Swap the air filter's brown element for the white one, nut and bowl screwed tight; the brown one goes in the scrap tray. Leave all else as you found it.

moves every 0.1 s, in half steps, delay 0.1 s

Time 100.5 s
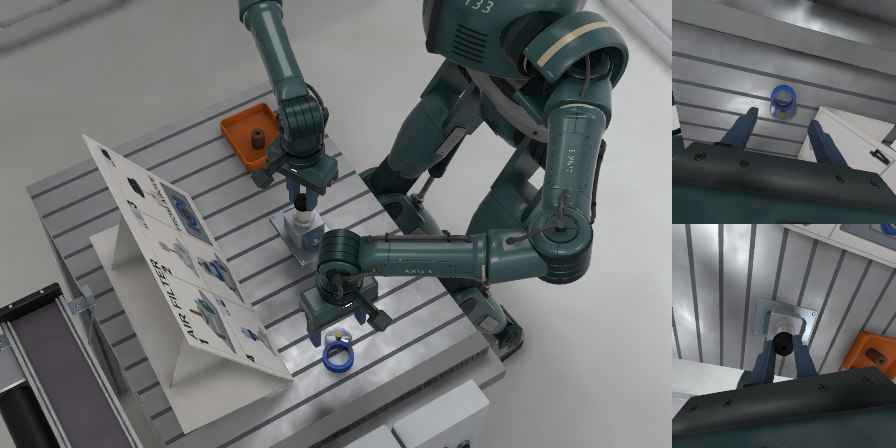C555 R488868515500600500431500572024e469800587 L503868452500600500414500450070e578803451

R500502500499624498500
R500502500501616497500
R500500500502596499500
R500500500500568500500
R500500500500536500500
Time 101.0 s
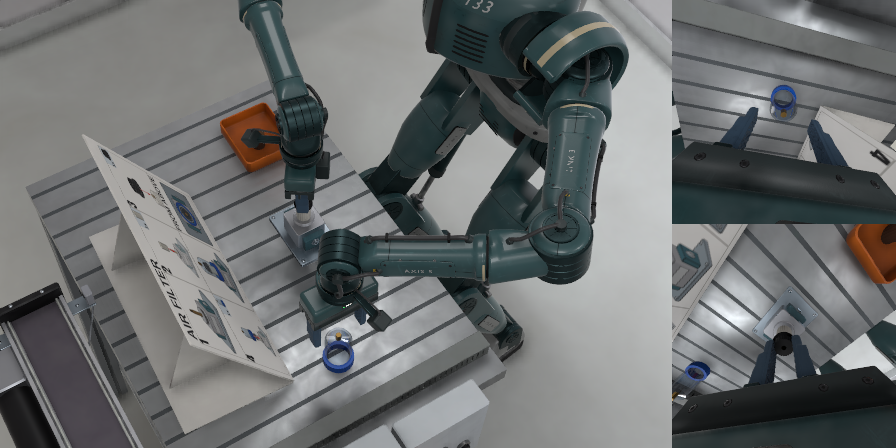C555 R488868515500600500520500598023e469800586 L503868452500600500414500450070e578803451

hold
hold
R498500501500502500515 L502532499
L502564499
L502584499
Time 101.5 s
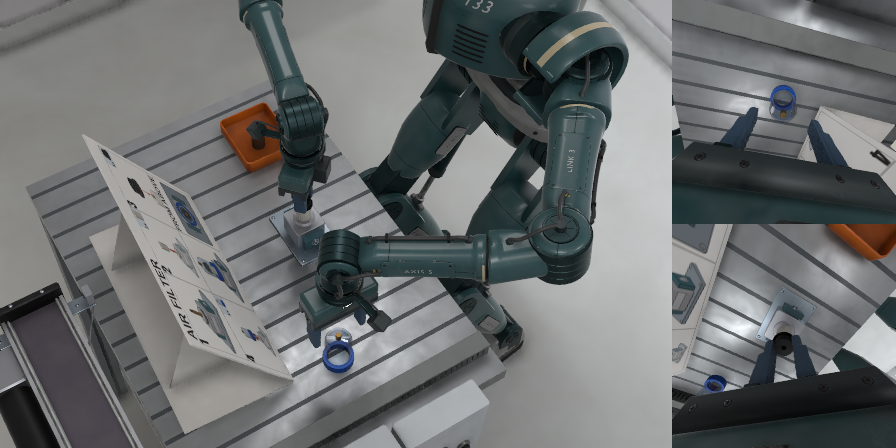C555 R488868515500600500529500596028e469800587 L503873452500600500414500450070e577805451

R500496500 L500582500
R500478500 L500568500
R498458505500500500540 L500548500
R486448527500500500540 L500528500
R470452554500500500533e476464556 L500516500500500500468
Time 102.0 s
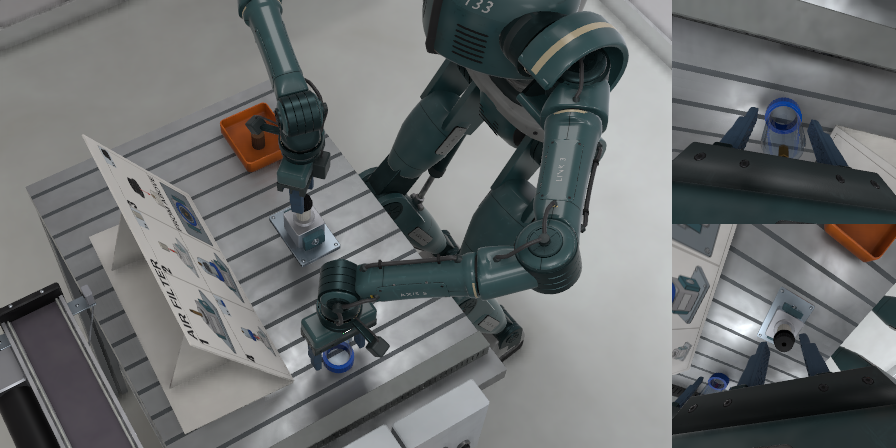C555 R487863516500600500529500596051e468796589 L503890452500600500414500450070e575812452

R454470580
R445488595
R440498602
R442500601 L500500500
R442500601
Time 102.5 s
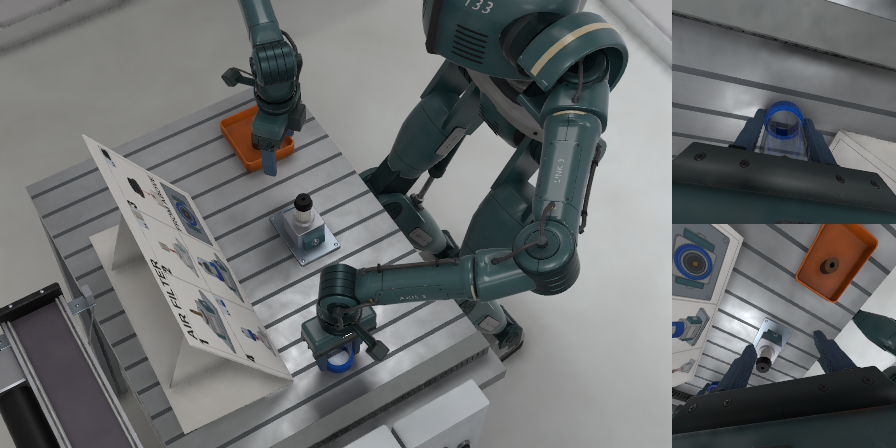C555 R474857538500600499530501596080e460792614 L503891452500600500414500450051e575813452

R442500601 L500498500
R441498599 L500482500
R445498595 L500462500
R455498579 L500438500e511466495
R466500558 L501428502
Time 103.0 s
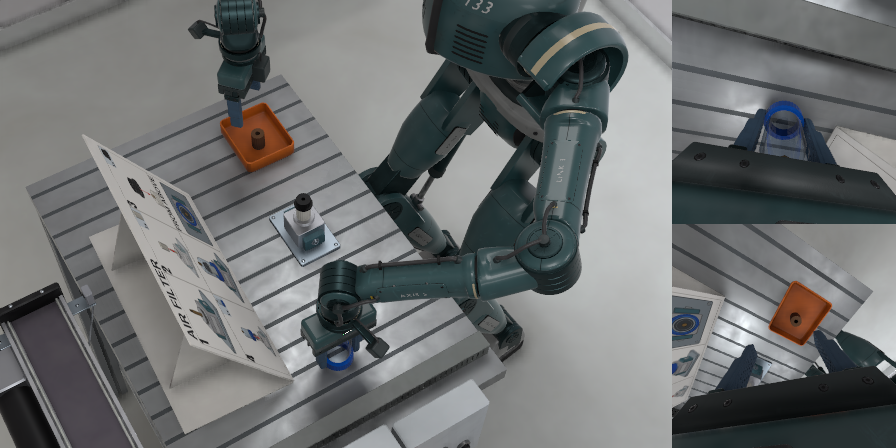C555 R460857563500600499529500596080e460794640 L503886452500600500414500450051e576809451

R480500532 L500446500
hold
R500500500
hold
L501492502
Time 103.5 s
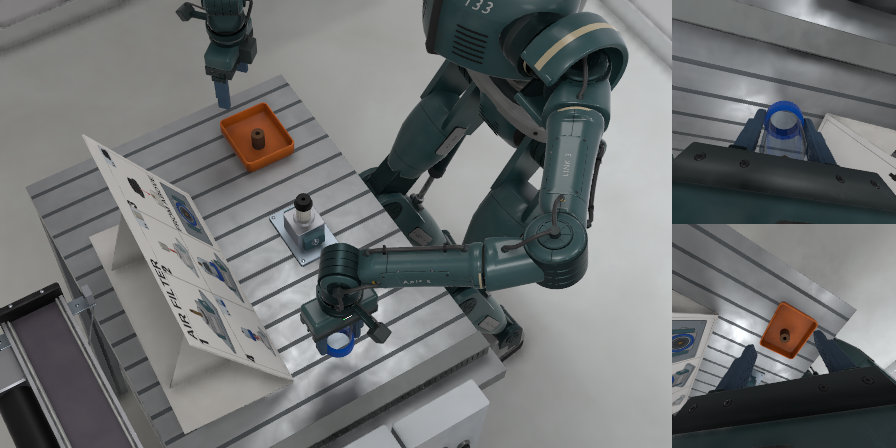C555 R456857569500600500529500596080e461794644 L503877452500600500414500450051e577806451

L499456507
L497416517
L489402543
L484414569500502500500
L478442594e467470509
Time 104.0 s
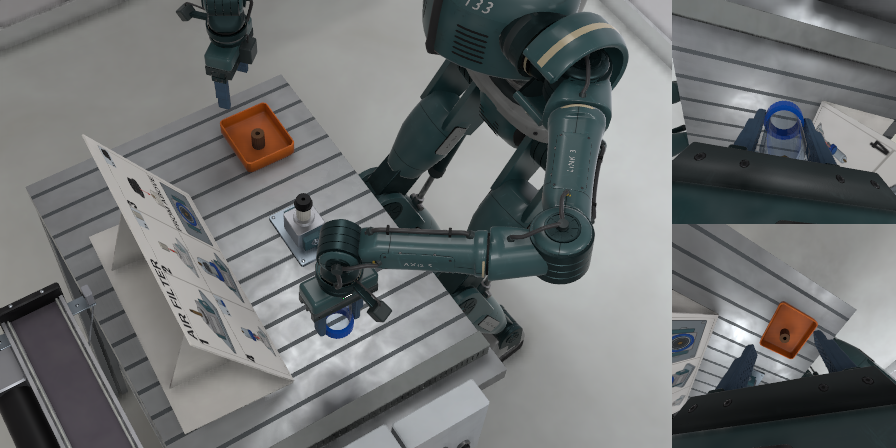C555 R457857569500600500529500596080e461794644 L502861458499600500414499450051e576800451

L474468608
L473488615
L472498617501502497500
L472500617
L472500617e431492533
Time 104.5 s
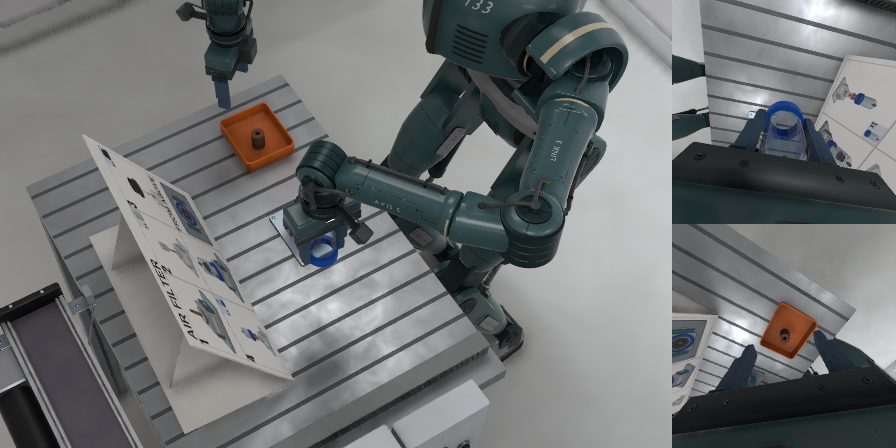C555 R456857569500600500530500596080e461794644 L495855486500600500413500451051e561798456

L473502617
L474506608
L479524583
L486540549
L494532520
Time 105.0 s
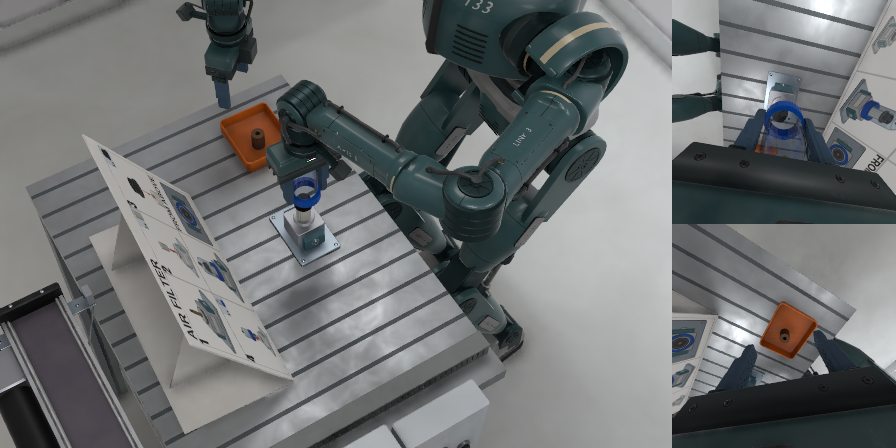C555 R456857569500600500530500596080e461794644 L488858513500600500413500451051e546799466

L498514505
hold
hold
L502522499
L502546499
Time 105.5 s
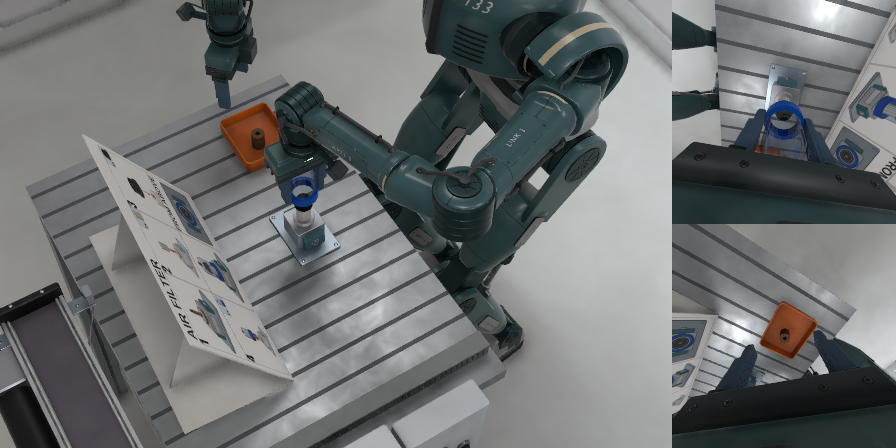C555 R456857569500600500529500596080e461794644 L488861514500600500413500451051e545801466

L502560499e498524501
Re502490499 L500556500e500522504
L500544500e495522504
L500530500e500512500
L500518500e502510499
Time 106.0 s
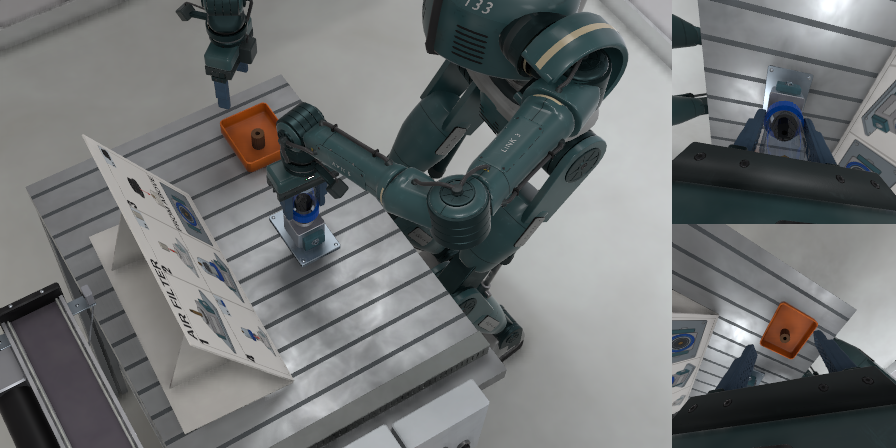C555 R456857569500600500530500596080e461793644 L488875514500600500413500451051e545806466

L500512500e502508499
L500510500e500502500
L500510500500504500500
L500504500500524500500
L500502500500548500500
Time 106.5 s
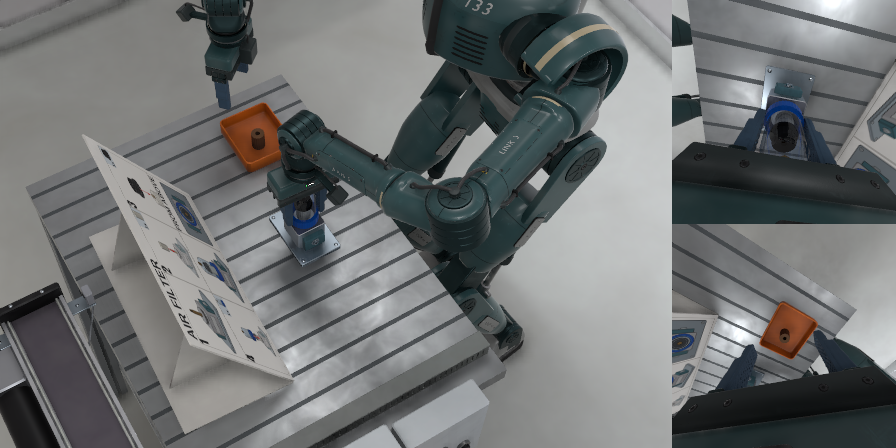C555 R457857569500600500529500596080e461793644 L488878514499600500412500453051e545807466

L500502500500580500500
L500502500500604500500e500494500
L502502499500616500500
L502502499498618501500
L502502499498618501500e500498500
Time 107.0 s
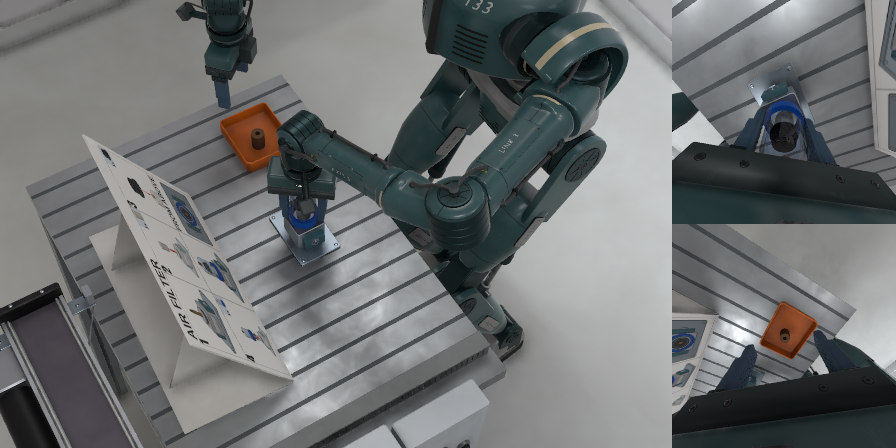C555 R456857569500600500530500596080e461793644 L488878514500600500405500532051e544807467

L500502500500620500500
L502502499500620500500e498492501
L502502499500618500500
L502502499500618500500
L502502499501618502500e500498500
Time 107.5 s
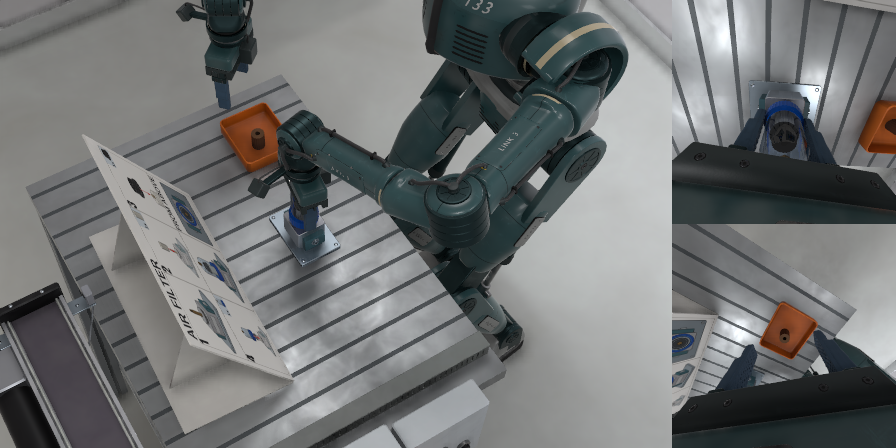C555 R456857569500600500530500596080e461793644 L488878514500600500482500598051e544806467

L502502499501618502500
L502502499500618500500
L502502499498618501500e500498500
L502502499498620501500
L502502499498618501500e498490501
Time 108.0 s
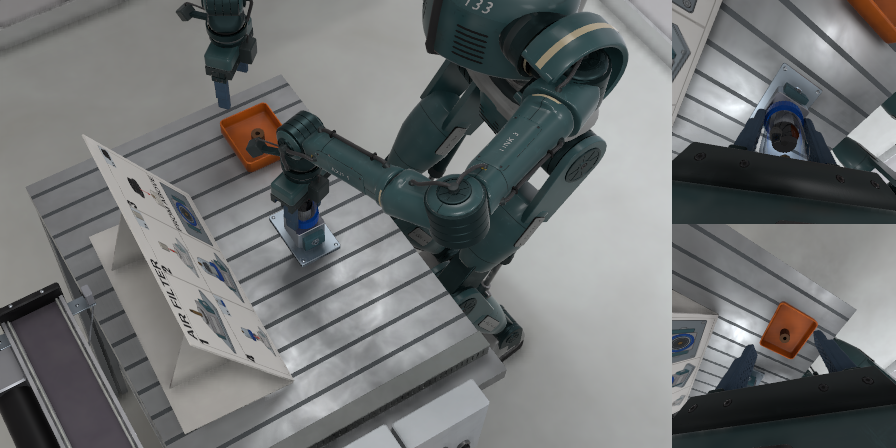C555 R456857569500600500530500596080e461793644 L488878514500600501577500564051e544805467

L502502499498618501500
L502502499499618503500
L502500499499618503500
L502500499499618503500e498492501
L502500499499620503500
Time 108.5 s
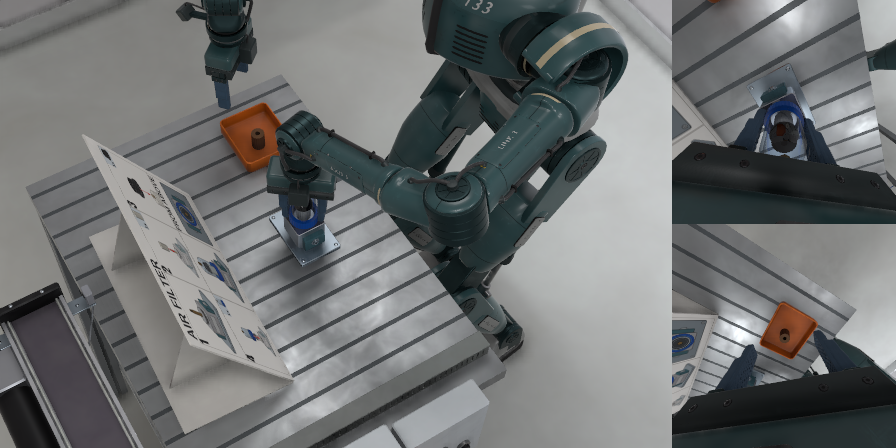C555 R456857569500600500530500596080e461793644 L488878514501600500594499465050e544804467

L502500499499620503500
L502500499501618502500
L502500499501618502500e501494497
L502500499501618502500
L502500499501618502500
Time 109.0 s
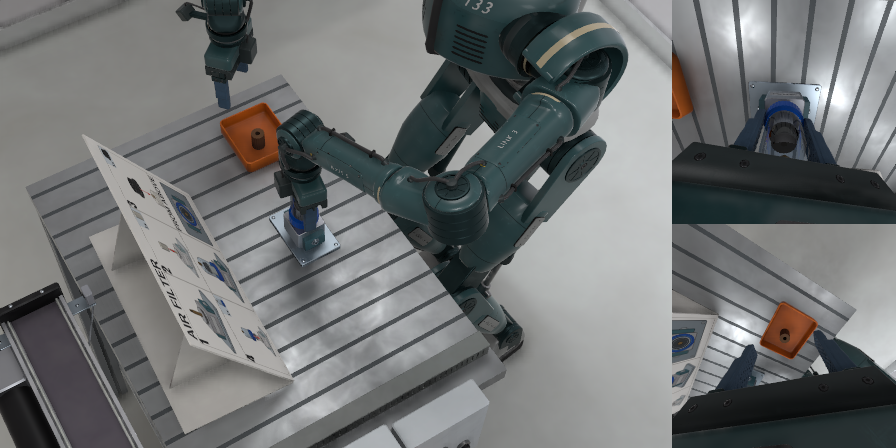C555 R456857569500600500530500596080e461793644 L488878514500600499515499401050e544803467

L502498499500610500500
L502494499500572500500
L502488499
L502486499
L502486499500500500500
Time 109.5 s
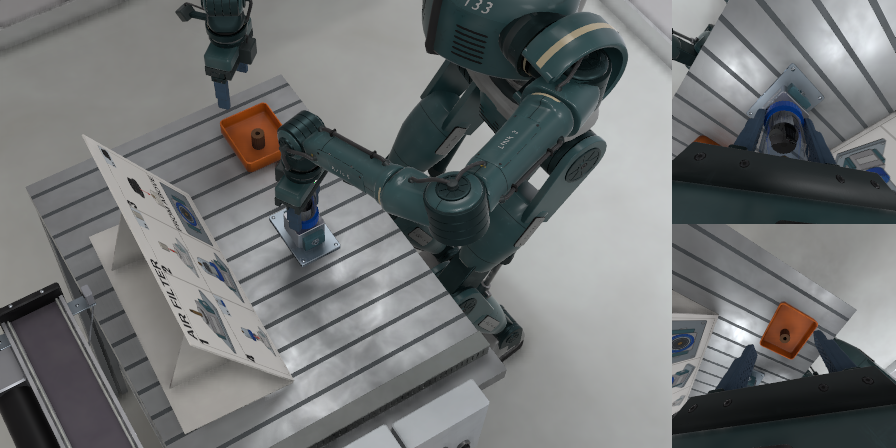C555 R456857569500600500530500596080e461793644 L488878514499600500453500412050e544804467

hold
hold
L503498501
hold
hold
hold
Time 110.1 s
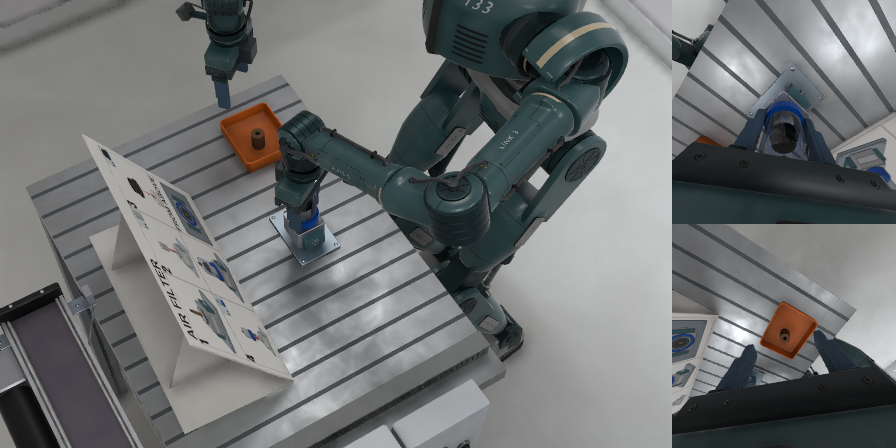C555 R456857569500600500530500596080e461793644 L488878514499600500453500412050e544804467

L500500500500500500500
hold
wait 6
L500500500500500500510
L500500500500500500507
hold
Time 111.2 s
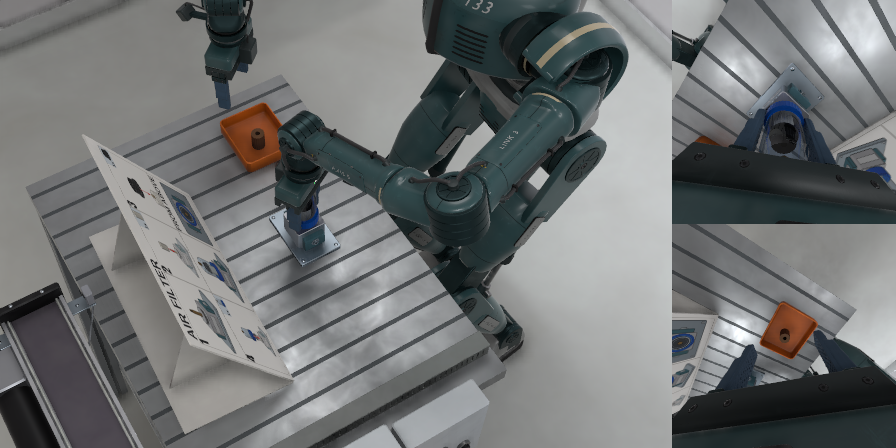C555 R456857569500600500530500596080e461793644 L488878514499600500453500412056e544804467

hold
L500500500500494500500
L500494500499454498500
L500488500501408497500
L500490500502382499500e500498500
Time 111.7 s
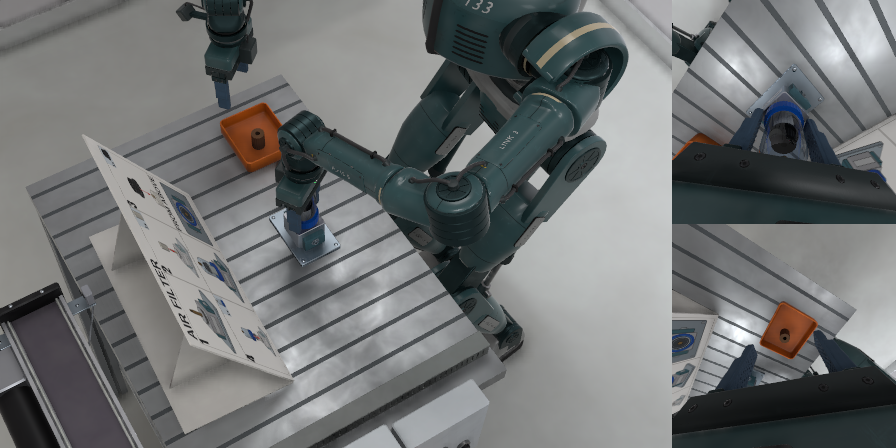C555 R456857569500600500530500596080e461793644 L488877514500600500473500404057e544804467

L500498500500376500500e500498500
L500502500500374500500
L500502500500374500500
L499500498502374499500e500502500
L500500500502376499500
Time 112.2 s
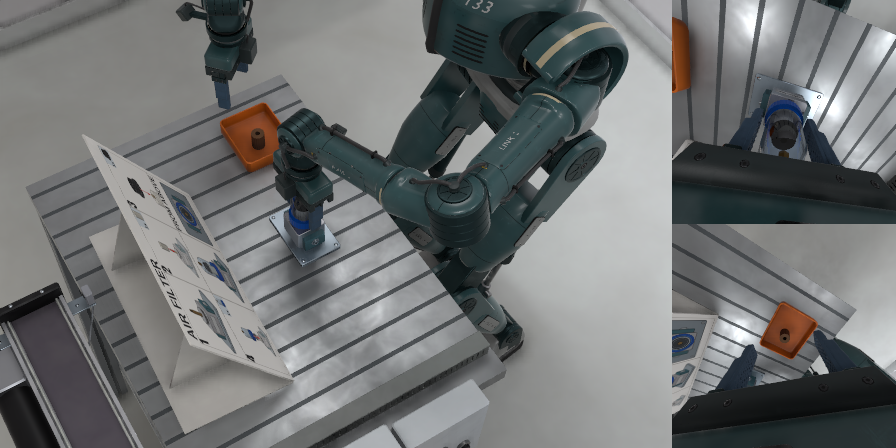C555 R456857569500600500530500596080e461793644 L488877514500600500574500433057e544805467

L500502500501376497500
L500502500499376498500e500504500
L498502501499374498500
L500502500500376500500e500498500
L500502500502374499500
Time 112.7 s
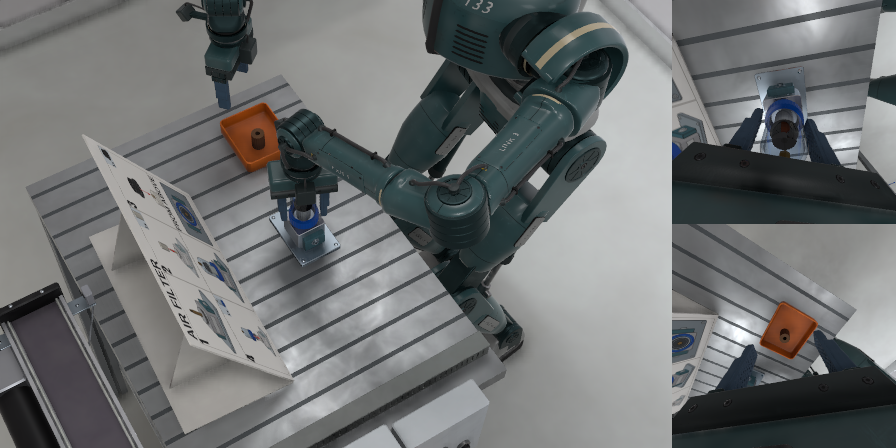C555 R457857569500600500530500596080e461793644 L488877514500600500593500537057e544806467

L500500500502374499500
L500502500502374499500e500504500
L500502500499376498500
L500500500499376498500
L500500500500376500500
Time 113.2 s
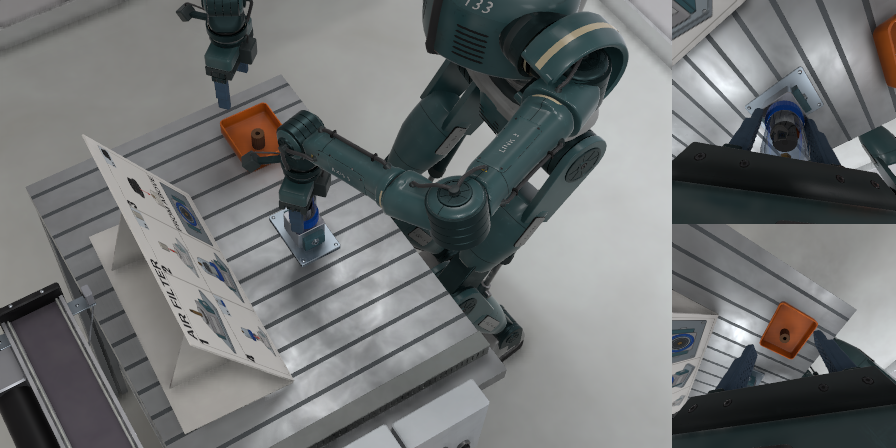C555 R457857569500600500530500596080e461793644 L488877514500600500508500600057e544807467

L500502500500374500500e500502500
L500502500502374499500
L498502501502374499500
L500502500500382500480
L500500500500422500500e500502500
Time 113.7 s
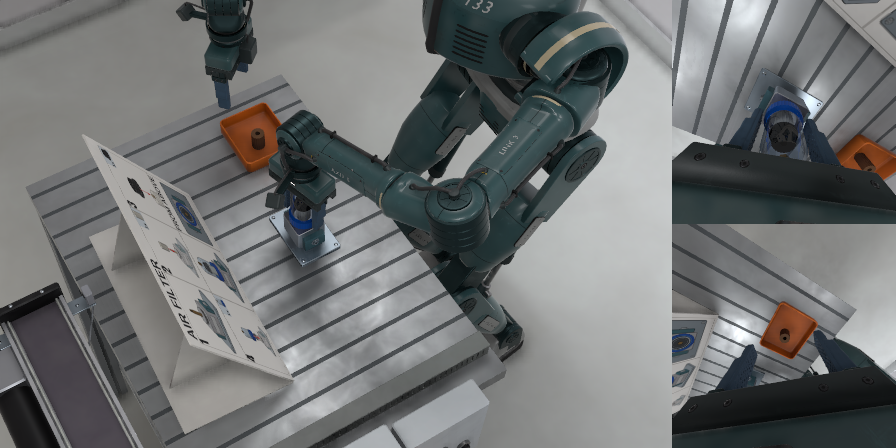C555 R456857569500600500530500596080e461793644 L488878514500600500414500550057e545809467

L500500500500466500500
hold
L498500501500506500500
L500500500500546500500
L500500500501592502500e498492501
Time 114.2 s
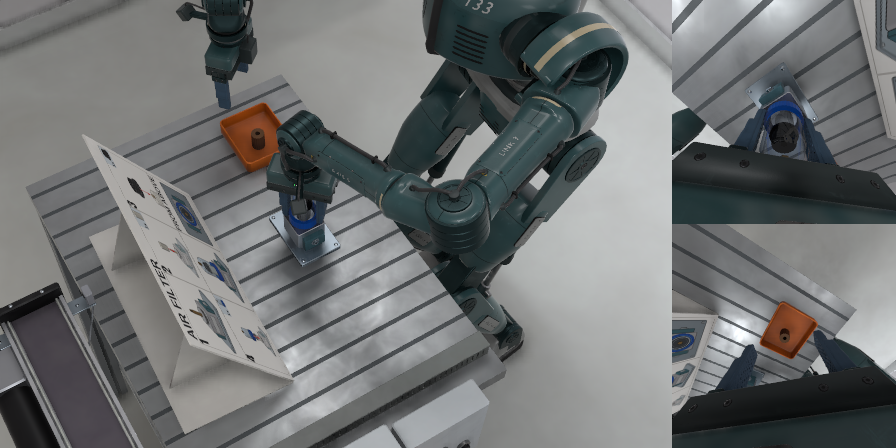C555 R457857569500600500529500596080e461793644 L488878514500600500405500531050e545809467

L500500500501620502500
L498500501501624502500
L498500501501626502500e498492501
L498498501501626502500
L500498500501626502500
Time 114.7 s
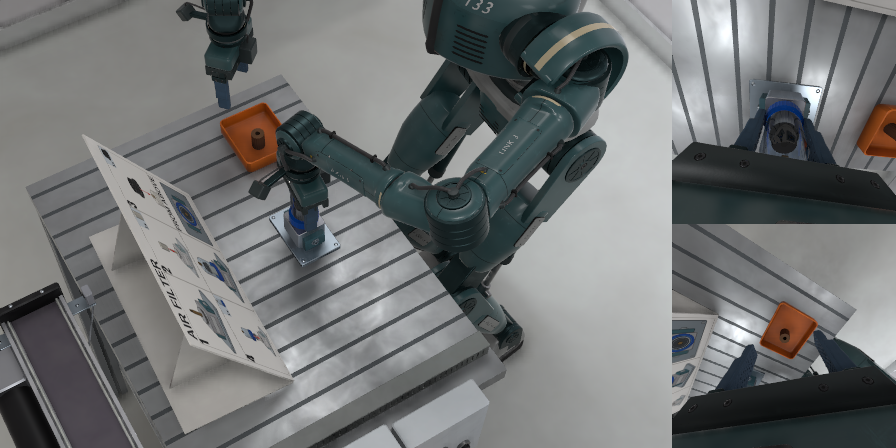C555 R457857569500600500530500596080e461793644 L488878514501600500481500598050e544807467

L500498500501624502500
L500498500501624502500e500496500
L500498500501626502500
L500498500501626502500e498490501
L500498500501626502500
